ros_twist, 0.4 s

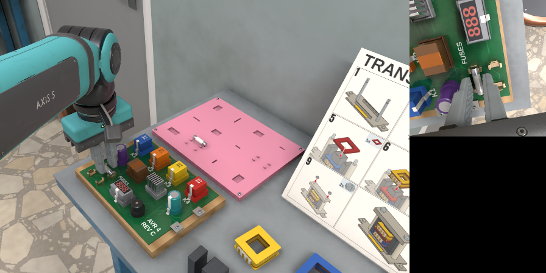R 369 239 47, 0 1 -100, -100 4 0, 14. Camera 116 -242 541, 57 52 -63, 70 -71 4

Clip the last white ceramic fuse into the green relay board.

twist: {linear: {x: 0.024, y: -0.005, z: 0.060}, angular: {x: 0.00, y: 0.00, z: 0.00}}
gripper: {position: 0.014}
